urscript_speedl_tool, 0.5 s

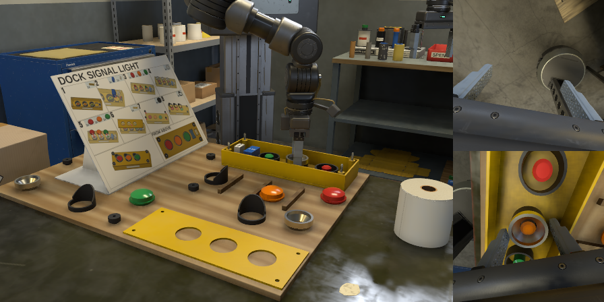R 182 405 1052, 0 100 0, -10 0 -100, 65. L 611 175 1316, 0 100 0, -98 0 -20, 110. Base. Camera 458, 0 34 94, 100 0 0

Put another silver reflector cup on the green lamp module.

speedl(in_tool([-0.126, 0.113, -0.061, 0.00, 0.00, 0.11]), a=5) # right
rq_move(104) # right
speedl(in_tool([0.000, 0.000, 0.000, 0.00, 0.00, 0.00]), a=5) # left
rq_move(0) # left
set_base([0.000, 0.000, 0.000])
